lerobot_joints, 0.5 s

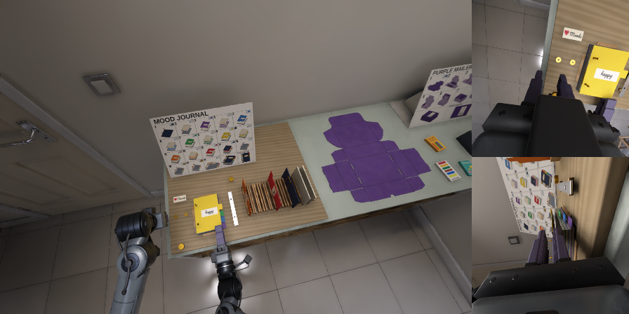R joints -8 -4 -67 55 62 24 -70, 335 68 860, 98 22 -4, -2 -9 -100, 13. L joints -21 6 -3 125 20 -90 -2, 355 279 947, 25 5 -97, 21 -98 0, 30. Torso joints 575. Base. Head 0 62. Camera 224 0 1689, 47 0 -88, 0 -100 0
{"right_j1.pos": -8.4, "right_j2.pos": -4.4, "right_j3.pos": -67.0, "right_j4.pos": 55.1, "right_j5.pos": 61.8, "right_j6.pos": 23.7, "right_j7.pos": -70.5, "right_grip.pos": 14, "left_j1.pos": -21.0, "left_j2.pos": 5.9, "left_j3.pos": -3.5, "left_j4.pos": 125.2, "left_j5.pos": 19.7, "left_j6.pos": -89.7, "left_j7.pos": -1.8, "left_grip.pos": 32, "t1.pos": 574.5, "forward.pos": 0.0, "left.pos": 0.0, "turn_left.pos": 0.0, "pan.pos": -0.1, "tilt.pos": 62.1}

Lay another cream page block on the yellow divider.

{"right_j1.pos": -9.2, "right_j2.pos": 6.7, "right_j3.pos": -70.8, "right_j4.pos": 65.8, "right_j5.pos": 65.7, "right_j6.pos": 21.5, "right_j7.pos": -79.6, "right_grip.pos": 14, "left_j1.pos": -21.0, "left_j2.pos": 5.9, "left_j3.pos": -3.5, "left_j4.pos": 125.2, "left_j5.pos": 19.7, "left_j6.pos": -89.7, "left_j7.pos": -1.8, "left_grip.pos": 32, "t1.pos": 574.5, "forward.pos": 0.0, "left.pos": 0.1, "turn_left.pos": 0.0, "pan.pos": -0.1, "tilt.pos": 62.1}
